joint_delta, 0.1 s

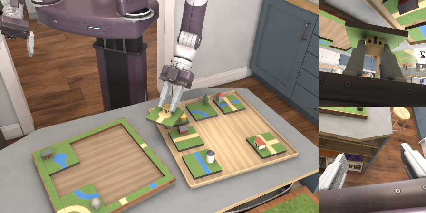R joints 55 16 58 131 -77 -63 122, 288 -177 211, 70 51 -50, 71 -56 43, 94. L joints 70 28 50 109 -70 -44 -10, 291 394 119, 66 -9 -75, 14 99 1, 29. Torso joints 836. Base. Camera 993 633 688, -74 -28 -61, -35 94 0

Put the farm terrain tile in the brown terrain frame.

R500500500500499500501500 L428501504504501496495472 B500500500
